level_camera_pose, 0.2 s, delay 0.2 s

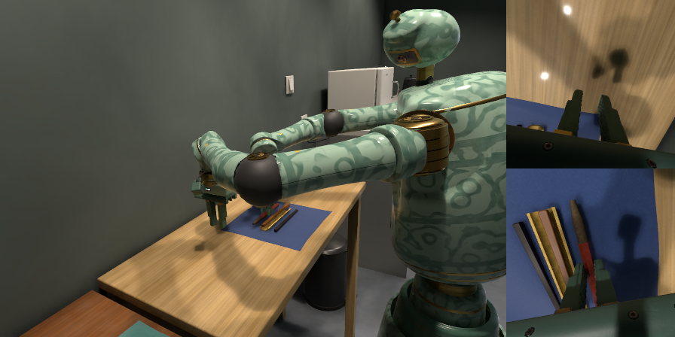R 16 423 901, 0 100 0, -85 0 53, 12. L -121 387 768, 1 100 0, -84 0 54, 22. Base. Camera 448, -2 30 96, 100 6 0
R504606475500600500415500553012 L470597442501600500416500554022 B500500500

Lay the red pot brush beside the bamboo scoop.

R504607475500600500416500554000
